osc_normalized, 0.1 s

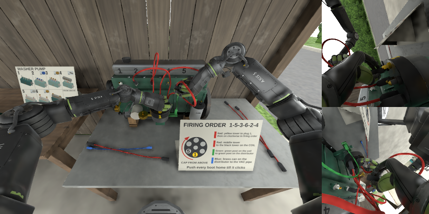R 534 -79 421, 53 78 -34, -72 21 -66, 12, tips 14 32 124, 24 59 125, 5 61 125, -10 43 56, -22 42 51. L 551 -31 306, 63 -63 -46, 69 72 -4, 13, tips 15 -32 124, 24 -59 126, 6 -61 124, -10 -43 56, -22 -42 51. Base. Head 0 41. Camera 108 0 676, 75 0 -66, 0 -100 0

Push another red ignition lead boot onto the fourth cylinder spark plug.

[0.000, 0.000, 0.000, 0.000, 0.000, 0.000, 1.00, 0.000, 0.000, 0.000, 0.000, 0.000, 0.000, 0.000, 0.000, 0.000, 0.000, 0.000, 0.000, 0.000, 0.000, 0.000, 0.000, 0.000, 0.000, 0.000, 0.000, 0.000, 1.00, 0.000, 0.000, 0.000, 0.000, 0.000, 0.000, 0.000, 0.000, 0.000, 0.000, 0.000, 0.000, 0.000, 0.000, 0.000, 0.000, 0.000, 0.000, 0.000, 0.000]
